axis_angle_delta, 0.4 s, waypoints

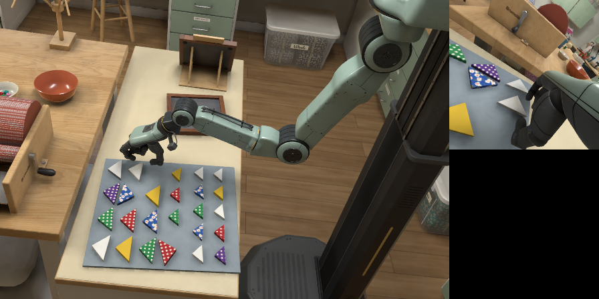R 684 -40 44, -1 -1 -100, 99 -13 -1, 28, tips 22 23 129, 22 89 131, 8 52 89, -13 48 79. Base. Camera 514 1056 1169, -6 -73 -68, -99 -4 13

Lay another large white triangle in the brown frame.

position: 1.8 1.8 -1.4; rotation: 0.26 -0.27 0.92 1.8; gripper: 2.8; thumb: 0.0 0.0 0.0; index: 0.0 0.0 0.0; middle: 0.0 0.0 0.0; ring: 0.0 0.0 0.0
base: 0.0 0.0 0.0
